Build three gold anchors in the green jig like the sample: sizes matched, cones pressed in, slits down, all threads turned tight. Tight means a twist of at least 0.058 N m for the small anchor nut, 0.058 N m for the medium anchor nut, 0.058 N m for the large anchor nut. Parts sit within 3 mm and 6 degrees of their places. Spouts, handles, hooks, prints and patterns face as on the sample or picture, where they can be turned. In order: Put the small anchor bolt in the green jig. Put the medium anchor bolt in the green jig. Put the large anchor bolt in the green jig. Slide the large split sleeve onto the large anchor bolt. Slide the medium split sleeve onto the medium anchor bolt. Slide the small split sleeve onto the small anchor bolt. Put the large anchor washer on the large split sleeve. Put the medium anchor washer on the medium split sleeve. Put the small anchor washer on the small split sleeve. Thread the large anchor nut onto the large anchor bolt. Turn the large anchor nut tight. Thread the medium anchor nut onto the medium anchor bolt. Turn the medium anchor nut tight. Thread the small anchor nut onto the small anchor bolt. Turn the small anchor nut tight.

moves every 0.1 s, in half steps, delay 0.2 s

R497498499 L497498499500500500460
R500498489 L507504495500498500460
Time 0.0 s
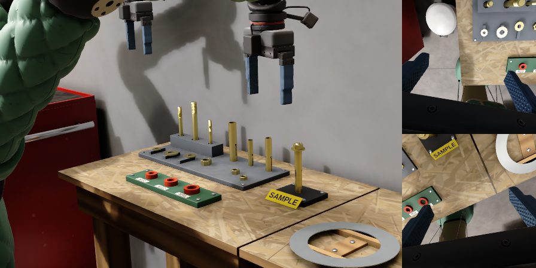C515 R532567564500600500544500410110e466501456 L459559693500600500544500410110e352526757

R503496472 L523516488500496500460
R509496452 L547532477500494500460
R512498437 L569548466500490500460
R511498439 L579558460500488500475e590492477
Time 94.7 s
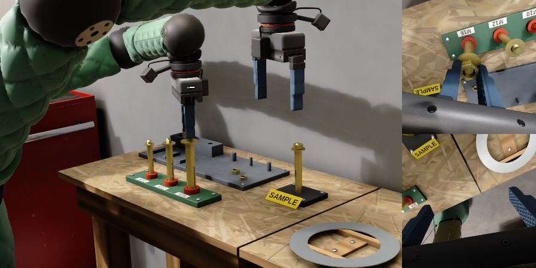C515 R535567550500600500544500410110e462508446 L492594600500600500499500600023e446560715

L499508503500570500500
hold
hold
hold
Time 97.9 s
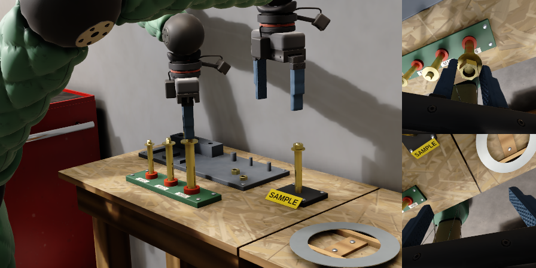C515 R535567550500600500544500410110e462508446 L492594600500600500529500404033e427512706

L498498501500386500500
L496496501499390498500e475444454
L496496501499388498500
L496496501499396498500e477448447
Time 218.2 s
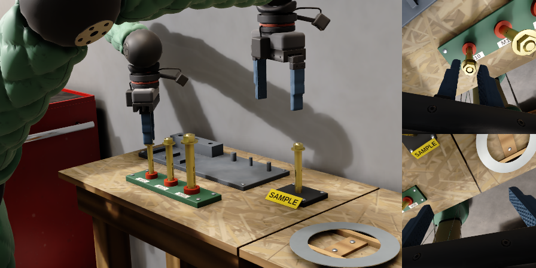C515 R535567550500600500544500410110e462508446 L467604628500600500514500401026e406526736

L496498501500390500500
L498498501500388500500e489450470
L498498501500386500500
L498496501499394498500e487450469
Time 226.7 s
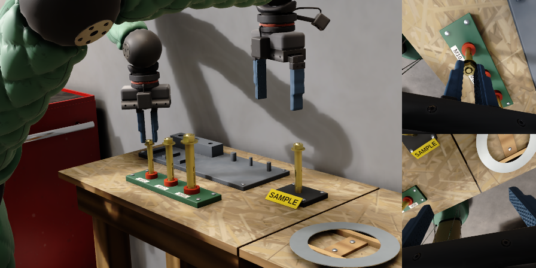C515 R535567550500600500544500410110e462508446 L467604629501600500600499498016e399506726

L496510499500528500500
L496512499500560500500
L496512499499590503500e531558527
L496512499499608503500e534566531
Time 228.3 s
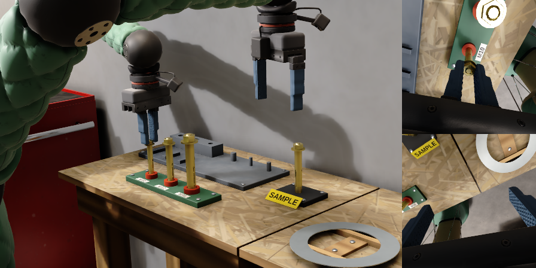C515 R535567550500600500544500410110e462508446 L468604628500600500417500444016e411539741

L497512503502612499500e522552507
L497512503502608499500e521550505
L497512503503602501500e522548503
L497512503501566502500e516536503
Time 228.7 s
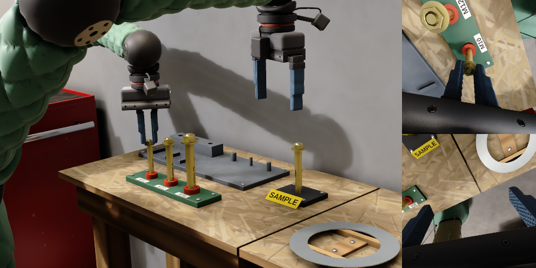C515 R535567550500600500544500410110e462508446 L467604628501600500402501519016e414548743

L497514503500528500500
L497518503
L497520503
L497518503
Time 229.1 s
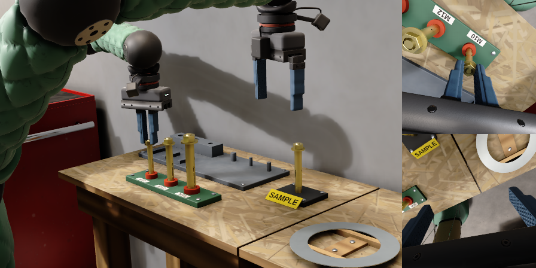C515 R535567550500600500544500410110e462508446 L467605628501600499412501547017e415551743

hold
L497514503
L497510503503506501500
L497508503502536499500
L497508503500566500500
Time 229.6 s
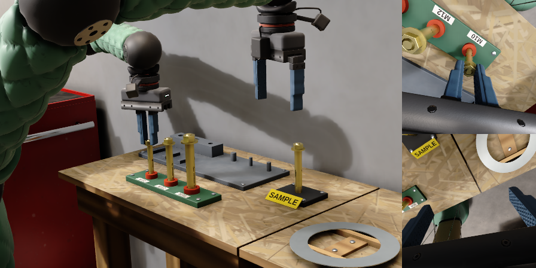C515 R535567550500600500544500410110e462508446 L467605628500600500412500548016e415552743

L497508503500584500500e513538502
L497508503502588499500e515534499
L499508503502588499500e513534502
L499508503500588500500e513538502
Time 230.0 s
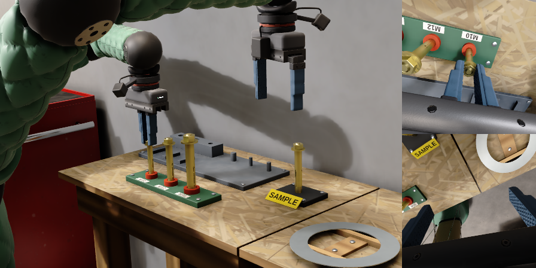C515 R535567550500600500544500410110e462508446 L467605628500600500448500586016e417557744

L499508503500590500500e513540502
L499508503500588500500e513538500
L498508501500588500500
L498508501499588498500
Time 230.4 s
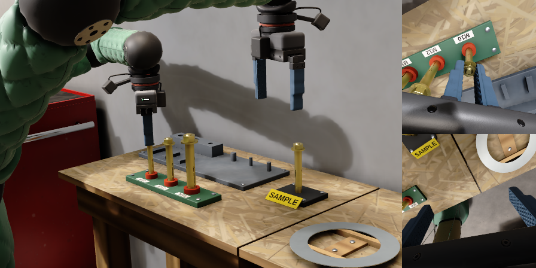C515 R535567550500600500544500410110e462508446 L467605628500600500508500600016e419562744

L498508501500588500500e513540500
L498508501500584500500e512536498
L498508501500556500500e507528502
Le504518501
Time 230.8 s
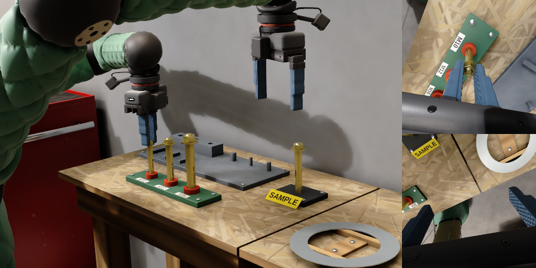C515 R535567550500600500544500410110e462508446 L467605629500600500563500578016e421568744

hold
hold
L498502501
L498498501500502500510
hold
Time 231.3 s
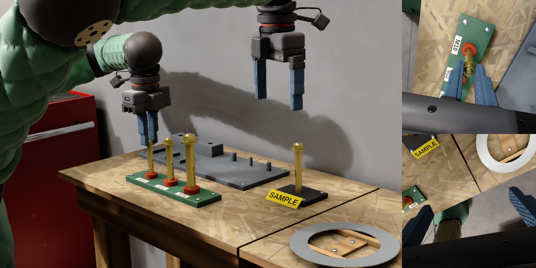C515 R535567550500600500544500410110e462508446 L467605629500600500570500571016e421568744

L498496501
hold
L496496501
L496490501
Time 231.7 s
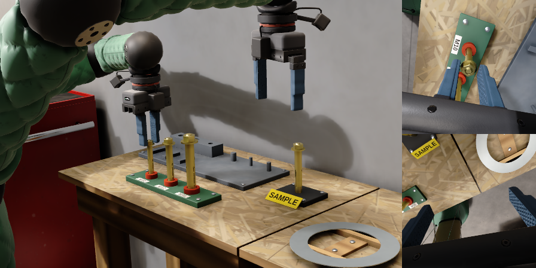C515 R535567550500600500544500410110e462508446 L467605628500600500570500571026e421568743

L496482501
L498480501
L497482499
hold
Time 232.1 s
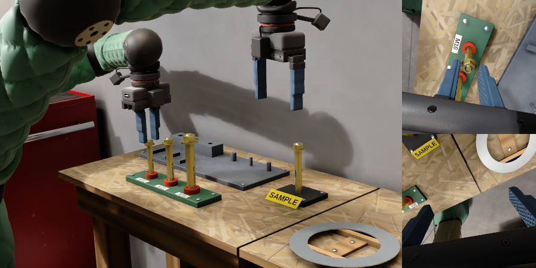C515 R535567550500600500544500410110e462508446 L467602629500600500571500571026e421567743

L496494501
hold
L496498501499500498474
hold
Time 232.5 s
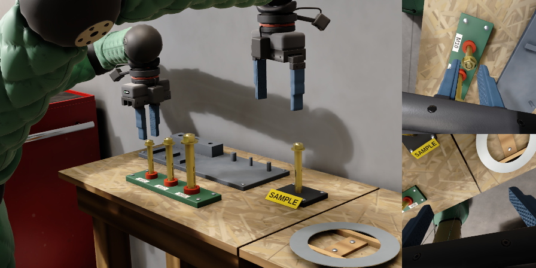C515 R535567550500600500544500410110e462508446 L467601629500600500571500571026e421566743

hold
hold
L498500501
L498506501
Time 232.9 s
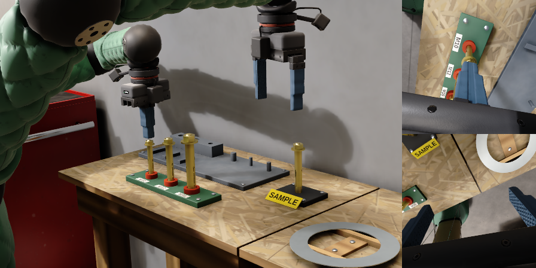C515 R535567550500600500544500410110e462508446 L467601628500600500571500571000e421567743

L498510501
L496512501
L496512501
L496518501
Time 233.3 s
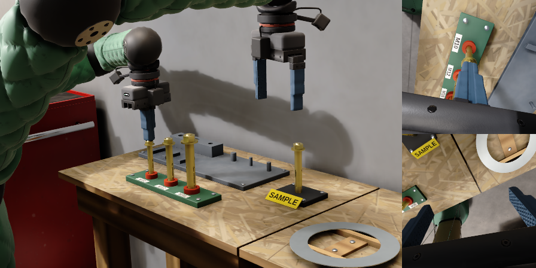C515 R535567550500600500544500410110e462508446 L467603628501600500571500571000e421568743

L496520501
hold
L496516501
L496508501
L496500501
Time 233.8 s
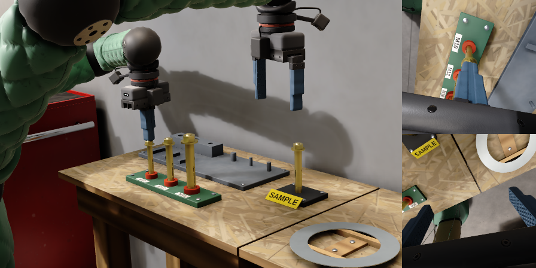C515 R535567550500600500544500410110e462508446 L467603628501600500571499571000e421568743

L496492501
L496488501e501494497
Le501494497
hold
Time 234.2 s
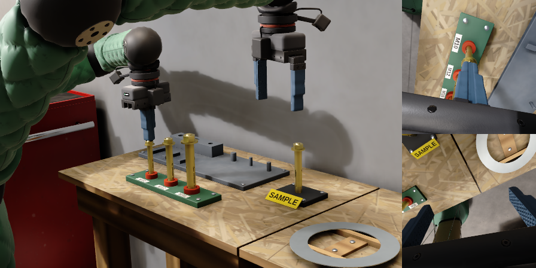C515 R535567550500600500544500410110e462508446 L468602629500600500571500571000e421567743

hold
hold
hold
L498496501
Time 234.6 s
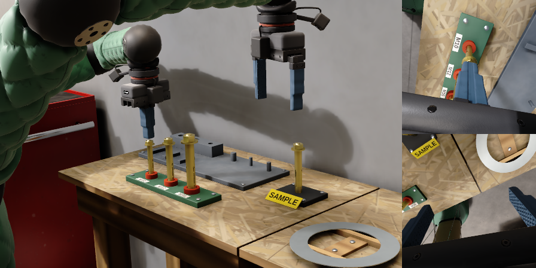C515 R535567550500600500544500410110e462508446 L467601628500600500571500571000e421566743

hold
L496498501
L496504501
L496510501
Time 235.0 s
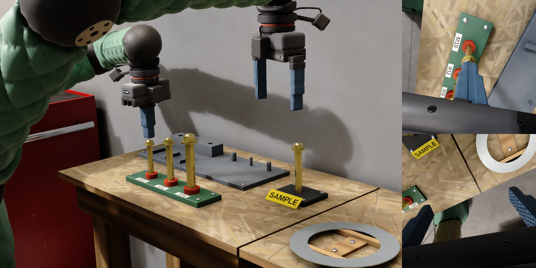C515 R535567550500600500544500410110e462508446 L467601628500600500571500571000e421566743

L498514501
L498514501
L498518501
L498524501
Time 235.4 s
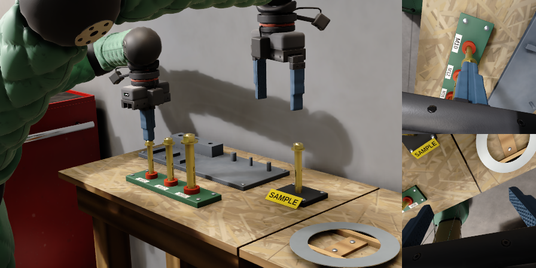C515 R535567550500600500544500410110e462508446 L467603628501600500571500571000e421567743

L498530501
L498536501
L498538501
L498536501
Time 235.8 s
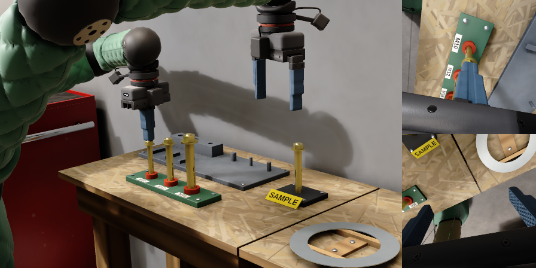C515 R535567550500600500544500410110e463508446 L467603628501600500571499571000e421568744

L498524501
L498510501
L498500501
L498490501e501494497
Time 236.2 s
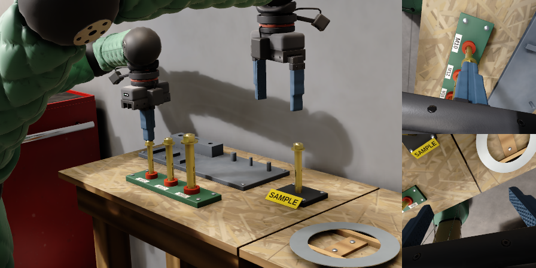C515 R535567550500600500544500410110e463508446 L467603628500600500571500571000e421568743

L498488501
hold
L494494500
hold
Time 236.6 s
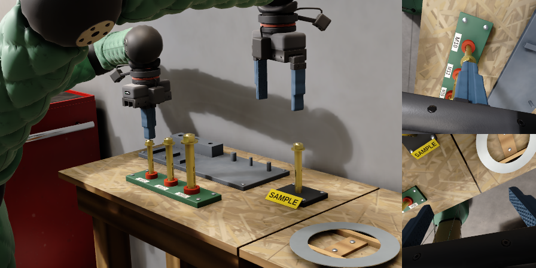C515 R535567550500600500544500410110e462508446 L468601628500600500571500571000e421566743

hold
hold
L498484501
L496464501500500500540
L491440505500500500540
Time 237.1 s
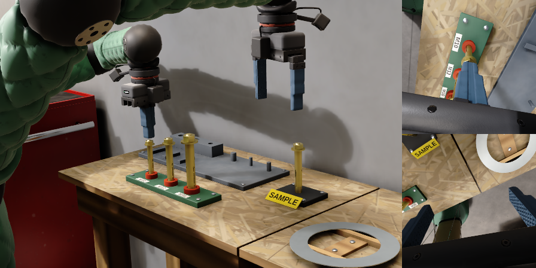C515 R535567550500600500544500410110e462508446 L467600629500600500571500571000e421566743

L485422512500500500540e487464500
L474418522500500500540e474462509
L465422533500500500540e462466518
L460440537500500500528
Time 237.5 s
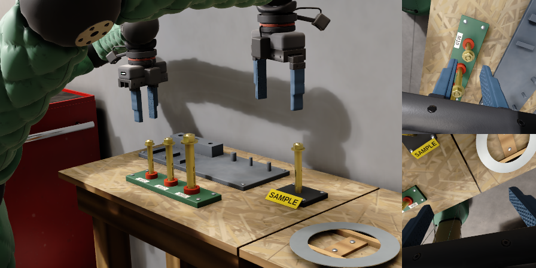C515 R535567550500600500544500410110e462508446 L465586631500600500571500571052e417558744

L462452537
L471468527
L481478517
L488490508
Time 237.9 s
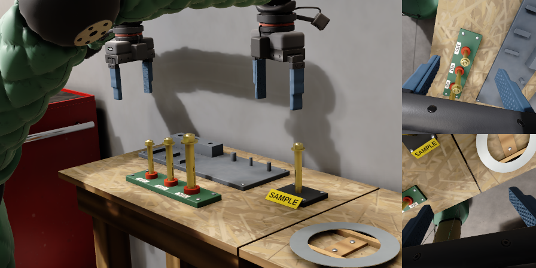C515 R535567550500600500544500410110e462508446 L458576638500600500570500571080e409554748

hold
hold
hold
hold
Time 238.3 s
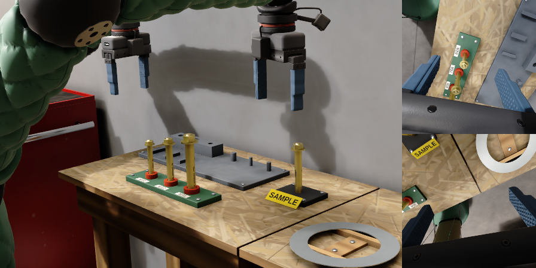C515 R535567550500600500544500410110e462508446 L457575639500600500571500571080e408554749

hold
hold
hold
hold
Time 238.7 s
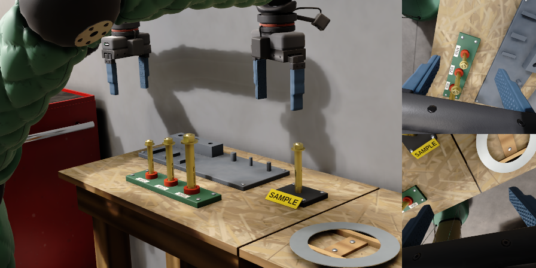C515 R535567550500600500544500410110e462508446 L457575639500600500571500571080e408554749

hold
hold
